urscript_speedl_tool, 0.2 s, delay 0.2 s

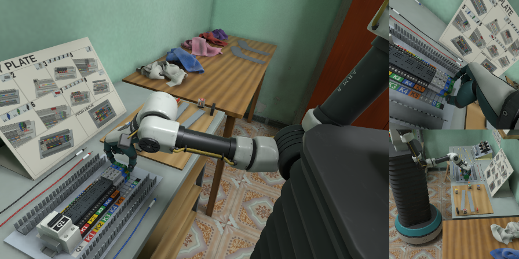R -148 486 500, -1 100 -1, -91 0 42, 28, tips 15 17 124, 15 74 125, 6 45 63, -10 43 56, -22 42 51. Base. Camera 1322, 6 57 82, 99 -11 0

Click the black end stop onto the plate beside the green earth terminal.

speedl(in_tool([-0.222, -0.023, -0.022, -0.01, 0.01, 0.62]), a=5)
rq_move(113)
set_thumb([0.000, 0.000, 0.000])
set_index([0.000, -0.007, 0.001])
set_middle([0.000, 0.002, 0.017])
set_ring([0.000, 0.000, 0.008])
set_little([0.000, -0.001, 0.007])
set_base([0.000, 0.000, 0.00])
